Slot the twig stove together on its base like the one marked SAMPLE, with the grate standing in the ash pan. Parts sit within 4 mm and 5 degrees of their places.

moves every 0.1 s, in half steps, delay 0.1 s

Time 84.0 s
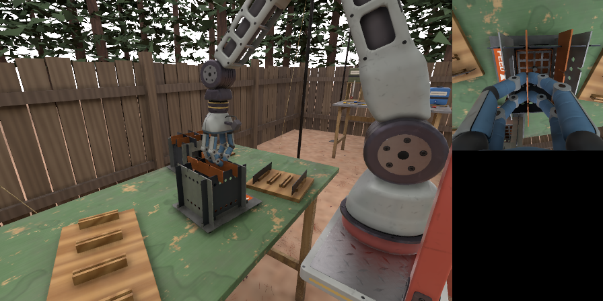C519 R493562414496600497425495434000t519494645i518506646m482505646r482494646e555436379

Ri500501500m500501500r500499500
hold
Rt500500499i500500499m500500499r500500499
Rt500498499i500502499m500502499r500498499
Rt500492500i500508499m500509499r500493499
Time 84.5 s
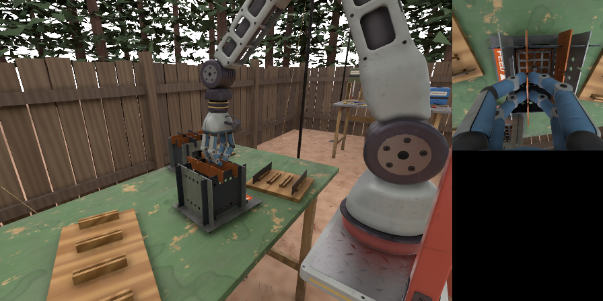C519 R493562414496600497425495434000t519492646i518508647m482508647r482491646e555436379

Rt500488501i500512500m500513500r500489500
Rt500492501i500509500m500510500r500492500
R500496500t500497501i500505501m500505501r500495501
R500480500
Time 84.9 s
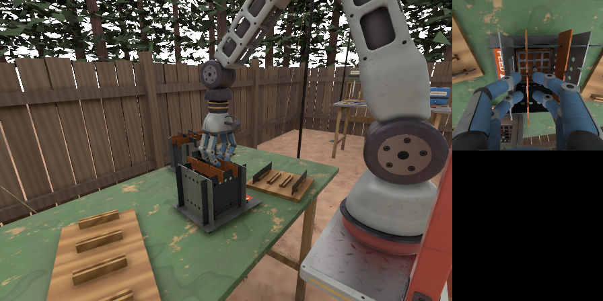C519 R493562414496600497425495434020t519481646i518517646m482518646r482483646e555436379

R500456500m500499500
R501426502
R505402505500504500500
R516406517500514500500r500501500
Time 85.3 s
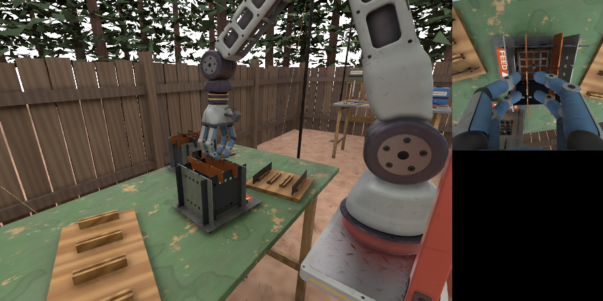C519 R494554414496600497425495434021t519482647i518518647m482518647r482481646e559434377

R528426530500524498500
R539460543500534498500
R544488546499538498500
R545512549499540498500
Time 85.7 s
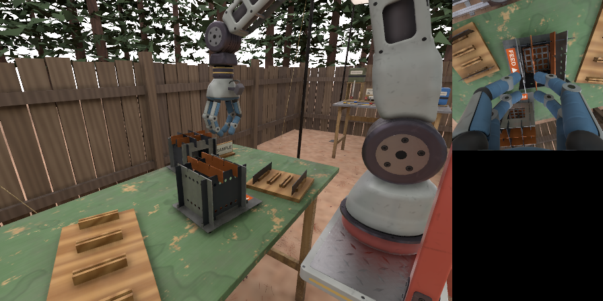C519 R499539419496600498416496446021t519482647i518518647m482518646r482482646e568432373

R545526549499542496500
R545534549501542496500
R545540551500542498500
R545546549500540498500
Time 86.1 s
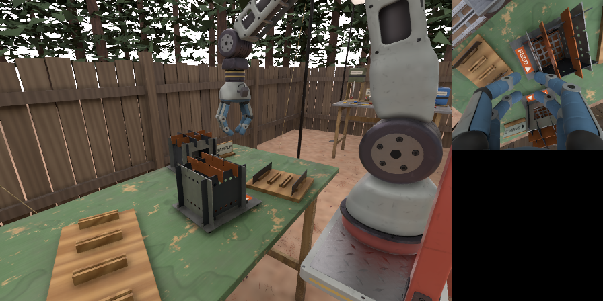C519 R508543429497600498404497472021t519482647i518518647m482518646r482482646e569432376

R545552549500540498500
R545554549500540498500
R547556549500542498500
R545560549500542498500
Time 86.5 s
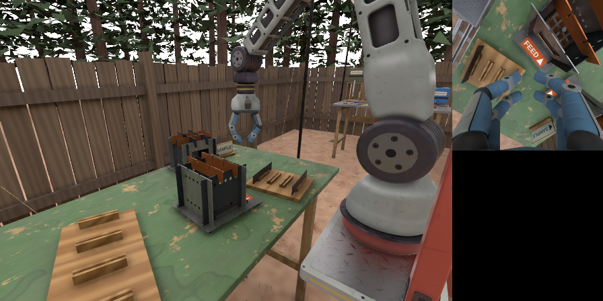C519 R517553439498600498400498501021t519482647i518518647m482518646r482482646e567434383

R545562549502540499500
R545566549502540499500
R546568547500540498500
R546572547500540498500
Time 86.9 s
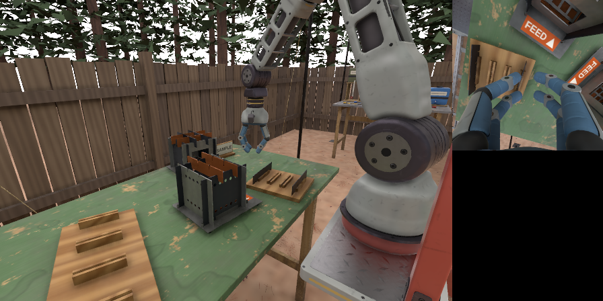C519 R526566449498600499404499530021t519482647i518518647m482518646r482482646e564437394

R544572546502538499500
R534564536502532499500
R523550524500522498500
R511528513
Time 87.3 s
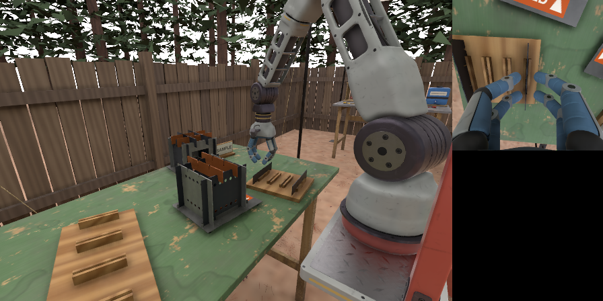C519 R535580458499600499416500554021t519482647i518518647m482518646r482482646e562444407

R505510505
R500500500502500500500
R500498500
hold
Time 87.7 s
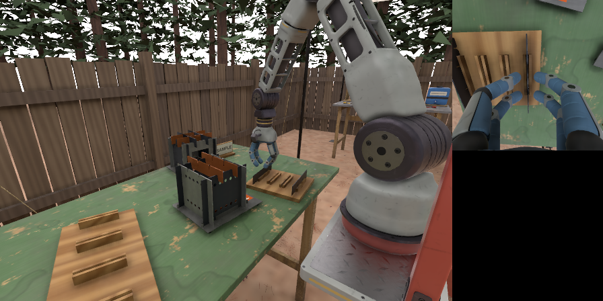C519 R536583460500600499418500557021t519482647i518518647m482518646r482482646e562446410

hold
hold
R500510500
R500520500
R500530500
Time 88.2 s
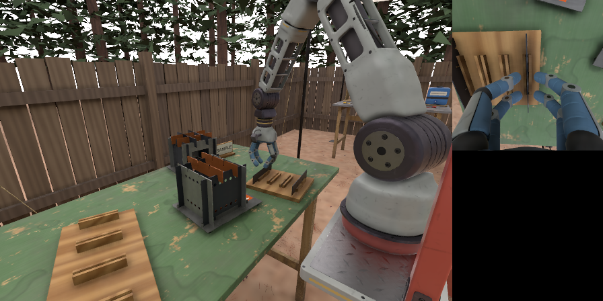C519 R536584460500600500418500557021t519482647i518518647m482518646r482482646e562446410

R500530498t500502500i500498500m500499500r500501500
R500526500t500505500i500495500m500495500r500505500
R500518500i500495500
R500510500t500505500i500495500m500495500r500505500
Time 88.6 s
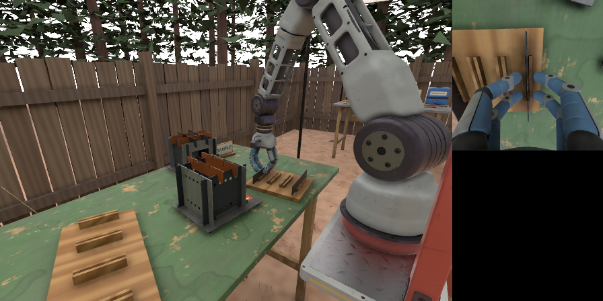C519 R536589460500600500418500557017t519484647i518517647m482517646r482483646e560448414

Rt500505500i500495500m500495500r500505500
Rt500505500i500495500m500495500r500505500
Rt500505500i500495500m500495500r500505500
Rt500505500i500495500m500495500r500505500
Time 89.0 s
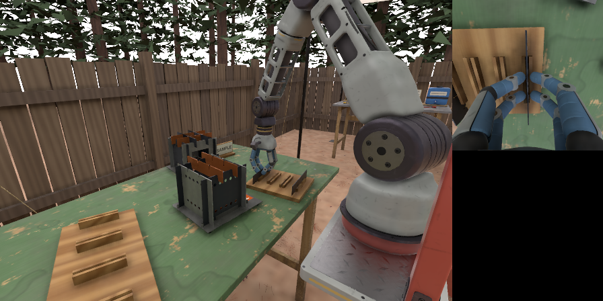C519 R536591460500600500418500557005t519490647i518511647m482511647r482489647e559449415

Rt500504500i500495500m500495500r500505500
Rt500505498i500492497m500493497r500507497
Rt499515492i500478488m500479488r500521488
Rt499524484i500466476m500467477r500533477
Rt500526482i500464473m500464474r500535474
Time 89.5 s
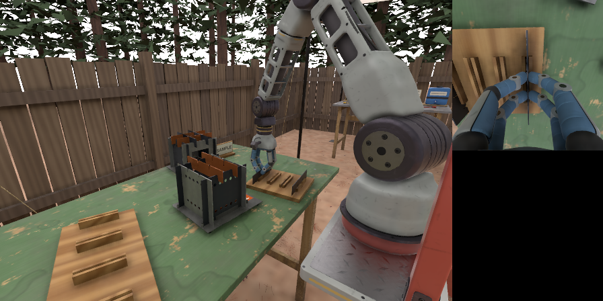C519 R536591460500600500418500557000t519494647i518507647m482507646r482494646e559449415

R500496500t500525483i500464474m500465475r500534475
R500480500t500524484r500534476
R498458500i500465475
R493430496500502498500
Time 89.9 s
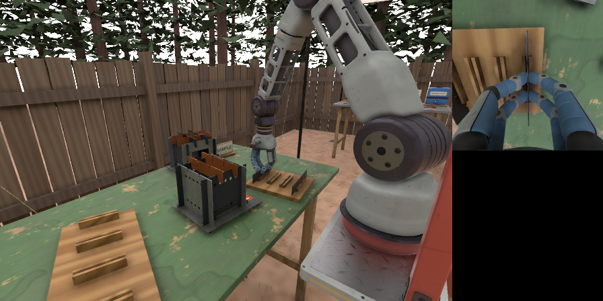C519 R536589460500600500418500557000t519495645i518506646m482506646r482495645e560448414

R486410488
R474400479500504500500
R462402470500504500500
R453408459500506500500
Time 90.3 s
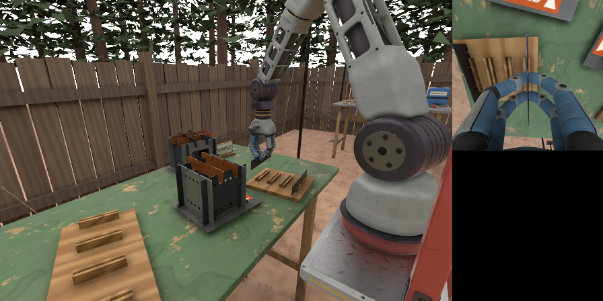C519 R534573458500600500419500559000t519495645i518506646m482506646r482495645e564441402

R444416451500508500500
R436428444498508501500
R430436443498508501500
R427444438500508500500
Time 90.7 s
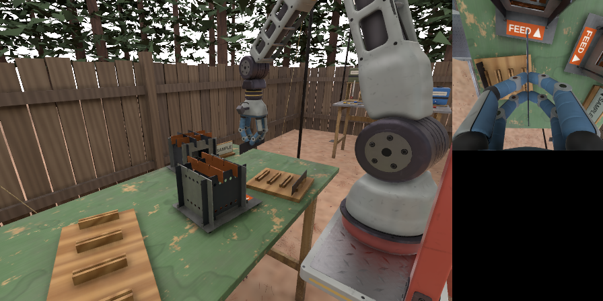C519 R523556448500600500422500562000t519495645i518506646m482506646r482495645e566435388

R424452435500510500500
R420462432500510502500
R418470432500510502500
R417478429500510502500
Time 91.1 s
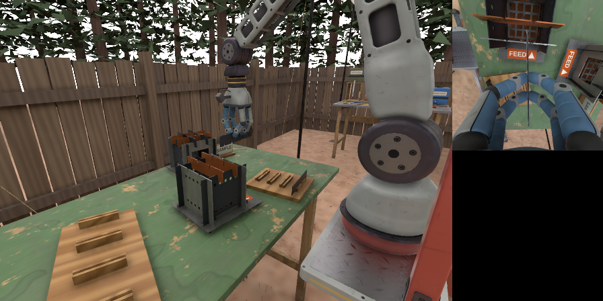C519 R507546435500600500426500567000t519495645i518506646m482506646r482495645e565433380

R415488429500510502500
R421506430498510501500
R427522438498508501500
R451536459500506502500
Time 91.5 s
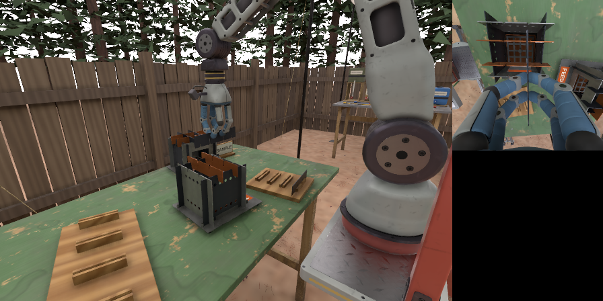C519 R491543420499600500431499572000t519495645i518506646m482506646r482495645e560434377

R473536477
R492524492
hold
hold
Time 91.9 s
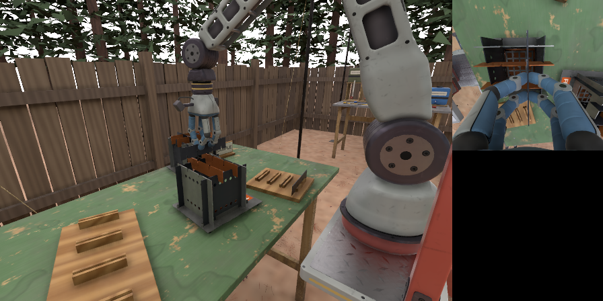C519 R484550414499600500433499574000t519495645i518506646m482506646r482495645e554436377

hold
R500508500
R500518498503500503500t500524485i500464474r500533477
R500524498
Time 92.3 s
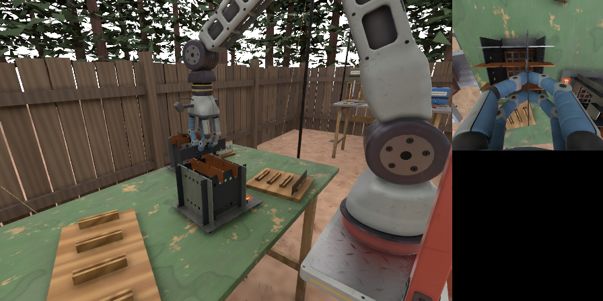C519 R484551414498600500433499574000t519495645i518506646m482506646r482495645e554436377

R500522498
R500524502
R500524500
R500524500
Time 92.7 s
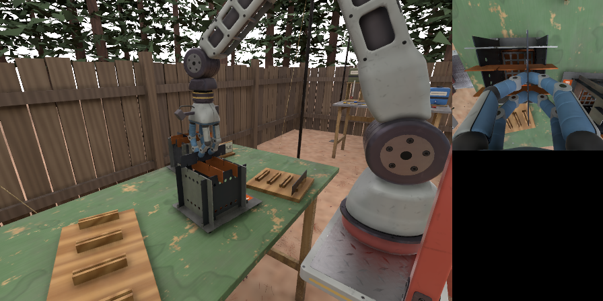C519 R484556414497600501433497574000t519495646i518506646m482506646r482495645e552437378

R500522500
R500520500
R500518500
R500514500
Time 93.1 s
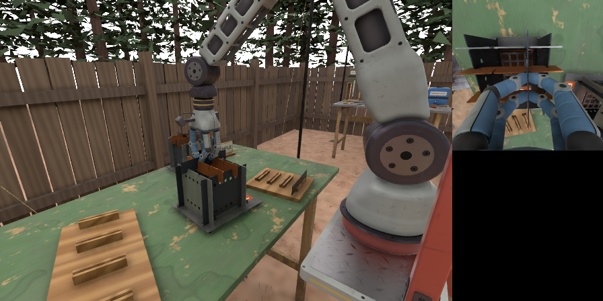C519 R484560414497600501433497574000t519495646i518506646m482506646r482495645e550438379

R500510500
R500506500
hold
hold
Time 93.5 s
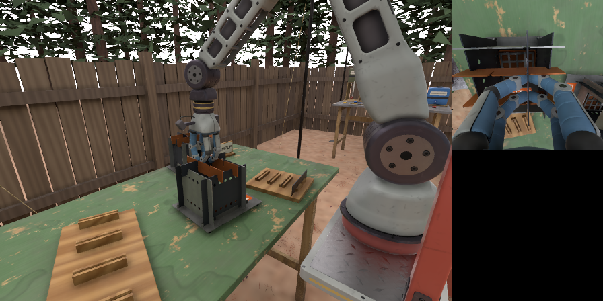C519 R484562414497600501433497574000t519495646i518506646m482506646r482495645e548439380

Rt500513493i500480489m500481490r500518490
R500500500t500499500i500499500m500499500r500501500
Ri500501500m500501500r500499500
hold
Rt500500499i500500499m500500499r500500499
Ri500500499m500500499
Rt500495500i500504500m500504500r500496500
Rt500490500i500509500m500510500r500490500
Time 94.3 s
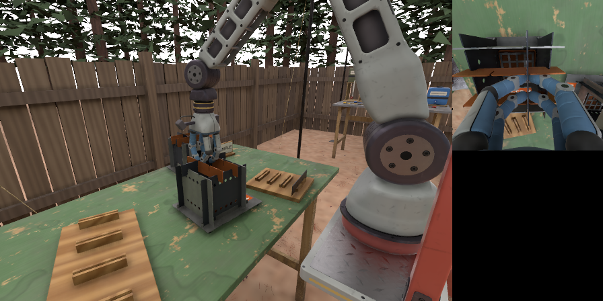C519 R484562414497600501433497574001t519492646i518509646m482509646r482492645e548439380

Rt500489501i500510501m500511501r500488501
Rt500493501i500507501m500507501r500492501
R500498500t500498501r500497501
R500482500
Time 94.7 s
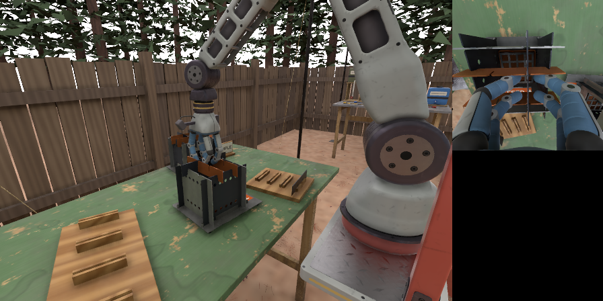C519 R484562414497600501433497574021t519482646i518518647m482518646r482482646e548439380

R500460500
R502438500
R507428504
R534440511500498500500
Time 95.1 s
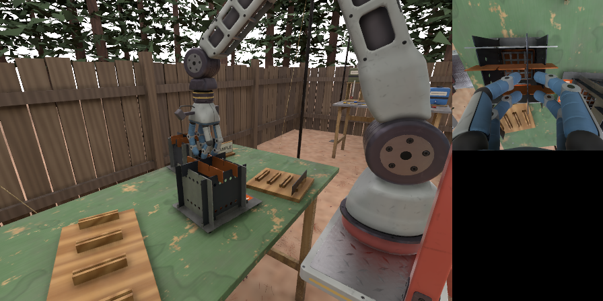C519 R484553414497600501433497574020t519482647i518518647m482519647r482482647e552437378

R565466519499494498500
R593494526499492498500
R604514531499492498500
R608524532500492498500
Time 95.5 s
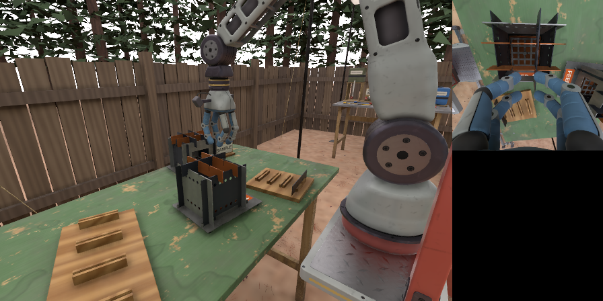C519 R498548418498600501430498571020t519482647i518518647m482519647r482482647e563433375

R606532531500492498500
R606538529500492498500
R606542531499492498500
R604544531499492498500
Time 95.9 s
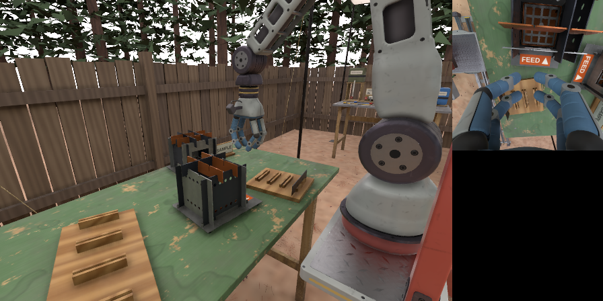C519 R520554425498600500426498567020t519482647i518518647m482519647r482482647e571431374

R602546530499494498500
R600548528500494498500
R600550528500492498500
R600554528501492496500
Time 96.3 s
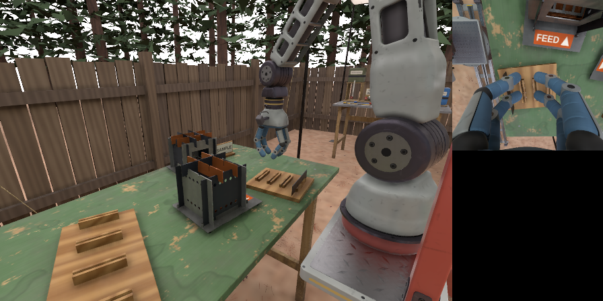C519 R540564431499600500423499564020t519482647i518518647m482518647r482482647e575431377

R598556529501492496500
R593560526500492498500
R585562524500494498500
R563556518499496498500
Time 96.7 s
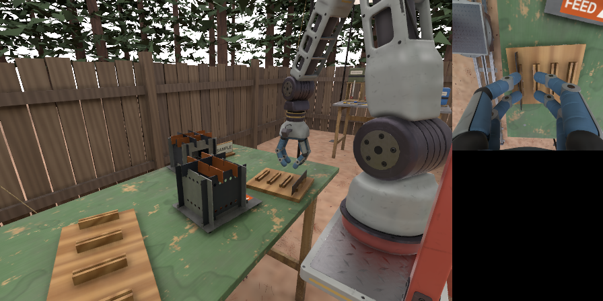C519 R560576436500600499419500559020t519482647i518518647m482518647r482482647e577433387

R540544512
R517526506500498498500
R506510501
hold
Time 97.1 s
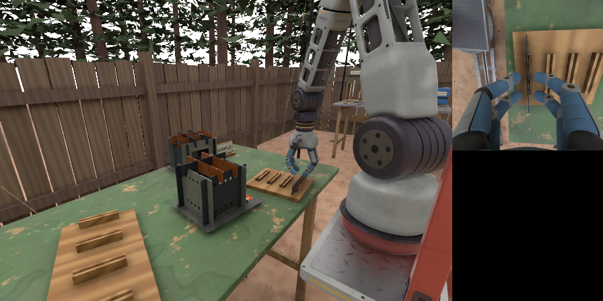C519 R567583438501600499418501558020t519482647i518518647m482518647r482482647e577437398

R500500500
hold
R500510500
R500518500
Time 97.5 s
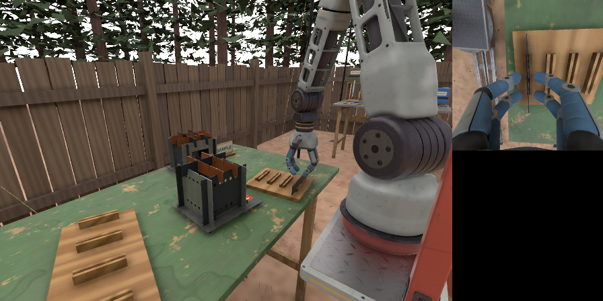C519 R567583438501600499418501558020t519482647i518518647m482518647r482482647e577437398

R500528502
R500530500t500502500i500498500m500498500r500501500
R500528500t500505500i500494500m500495500r500505500
R500518500t500506500m500495500
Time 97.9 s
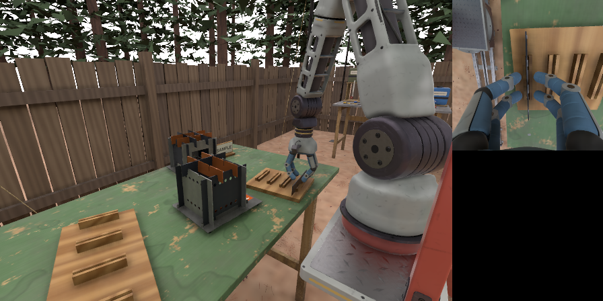C519 R567589438501600499418501558019t519483647i518518647m482518647r482482647e576439403

R500510500t500506500i500494500m500495500r500505500
Rt500506500i500494500m500495500r500505500
Rt500505500i500494500m500495500r500505500
Rt500505500i500494500m500495500r500505500
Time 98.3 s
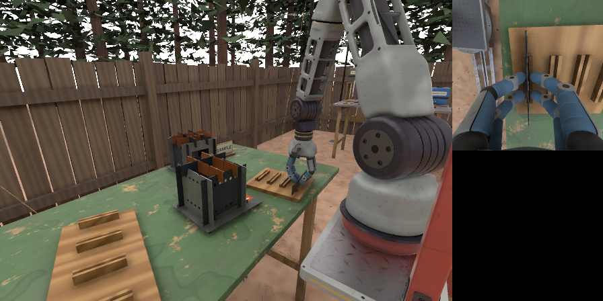C519 R567591438501600499418501558004t519491647i518511647m482512647r482488647e575441406

Rt500505500i500494500m500494500r500505500
Rt500501500i500498499m500494500r500505500
Rt500506497i500491496m500493497r500507497
Rt500516491i500476486m500479488r500521488
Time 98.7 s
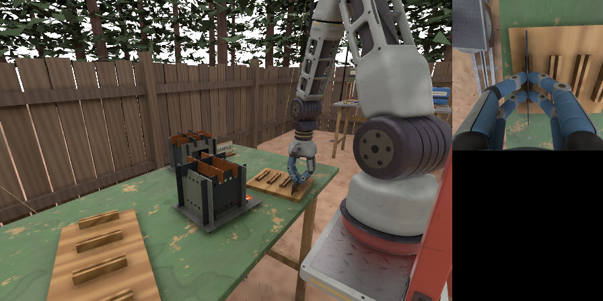C519 R567591438501600499418501558000t519493648i518508648m482508648r482492647e575440406

Rt500525484i500465476m500468477r500533477
Rt500527482i500462472m500465474r500535474
R500498500r500534476
R500482500i500463473
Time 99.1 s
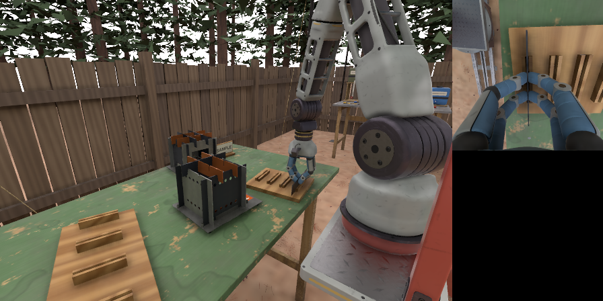C519 R567591438501600499418501558000t519495646i518506646m482506646r482495645e575441406

R500462500t500526484m500466476
R495434497
R485414494500502500500
R467406485500504500500
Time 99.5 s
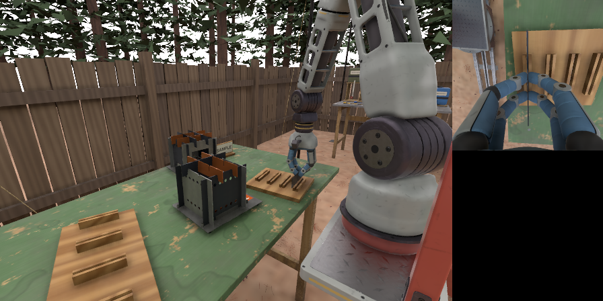C519 R566581438501600499418501558000t519495646i518506646m482506646r482494645e577437398

R450412479500504500500
R433422471500506500500
R426430465500506502500
R419438463500508502500
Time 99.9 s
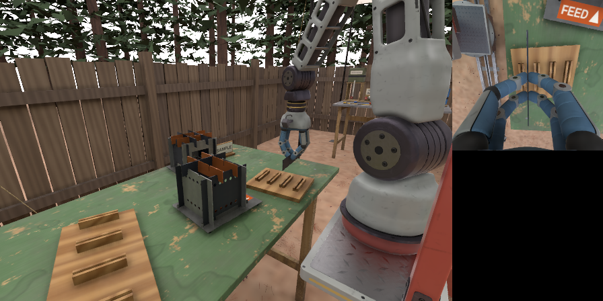C519 R555564433501600500421501561000t519495646i518506646m482506646r482494645e580431379

R415444462500508502500
R409450460500508500500
R409454458500508502500
R406460457500508502500
